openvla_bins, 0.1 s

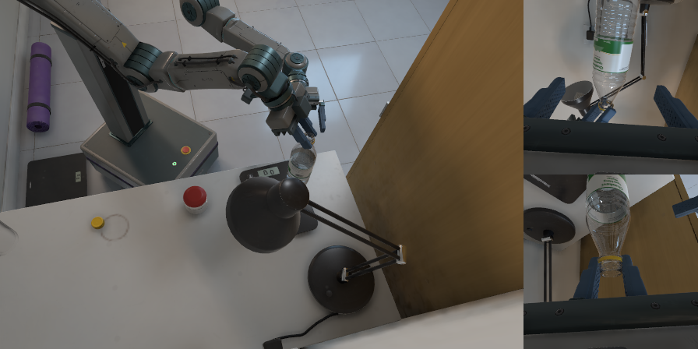R 107 -83 817, 53 58 61, 38 -81 44, 25. L 102 -127 945, 2 89 -46, 100 1 6, 110. Camera 920, 6 -46 -89

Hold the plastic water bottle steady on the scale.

128 128 128 128 128 128 46 128 128 128 128 128 128 255
